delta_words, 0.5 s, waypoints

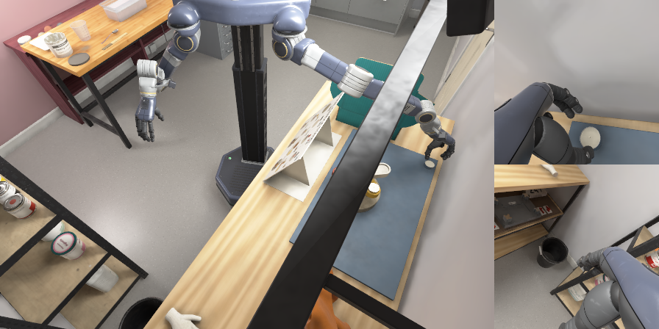R -425 820 805, 0 100 0, -22 0 -98, 96, tips 15 -12 123, 21 106 124, 4 106 125, -13 107 122, -28 104 102. L 723 942 703, 0 98 -21, -100 0 -2, 50, tips 15 -14 125, 24 -79 126, 6 -80 126, -10 -40 66, -21 -39 60. Base. Camera 1021, -5 80 59, 100 6 0

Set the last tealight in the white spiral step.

R right 0 tipaway 0 L left 1 down 45 near 1 close 1t500500500i500500500m500500500r500500500l500500500 B500500500
